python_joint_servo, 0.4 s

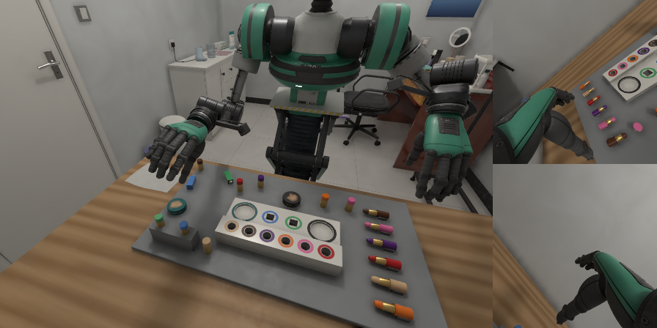R joints 21 14 -10 108 0 -38 -1, 642 -195 1009, 75 -13 -65, 66 29 70, 96, tips 15 -12 123, 21 106 124, 4 106 125, -13 107 122, -28 104 102. L joints 12 50 1 131 42 -90 30, 440 285 976, -1 0 -100, -100 -1 1, 96, tips 15 12 123, 21 -106 124, 4 -106 125, -13 -107 122, -28 -104 102. Torso joints 274. Base. Camera 928 51 1292, -77 -26 -59, -32 95 0
right.servo_j([0.359, 0.237, -0.168, 1.891, -0.008, -0.657, -0.025])
right.gripper.move(0.096)
right.move_thumb(0.015, -0.012, 0.123)
right.move_index(0.021, 0.106, 0.124)
right.move_middle(0.004, 0.106, 0.125)
right.move_ring(-0.013, 0.107, 0.122)
right.move_little(-0.028, 0.104, 0.102)
left.servo_j([0.212, 0.877, 0.020, 2.295, 0.741, -1.579, 0.529])
left.gripper.move(0.096)
left.move_thumb(0.015, 0.012, 0.123)
left.move_index(0.021, -0.106, 0.124)
left.move_middle(0.004, -0.106, 0.125)
left.move_ring(-0.013, -0.107, 0.122)
left.move_little(-0.028, -0.104, 0.102)
torso.move(0.274)
base.move(0.000, 0.000, 0.000)

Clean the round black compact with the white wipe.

right.servo_j([0.244, 0.412, 0.178, 1.939, 0.372, -1.129, -0.087])
left.servo_j([0.210, 0.876, 0.021, 2.295, 0.740, -1.578, 0.529])
